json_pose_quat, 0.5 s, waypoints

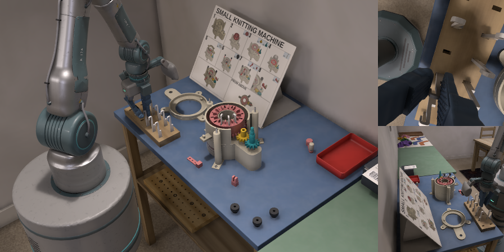R 362 164 78, 1 0 -100, 100 -3 1, 12. Base. Camera -309 -1098 1160, 43 64 -63, 79 -61 -8
{"arm": {"position": [0.362, 0.164, 0.078], "rotation": [0.003, 0.718, 0.696, 0.002], "gripper": 0.012}, "base": [0.000, 0.000, 0.000]}

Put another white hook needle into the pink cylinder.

{"arm": {"position": [0.375, 0.142, 0.155], "rotation": [0.003, 0.744, 0.668, 0.002], "gripper": 0.000}}
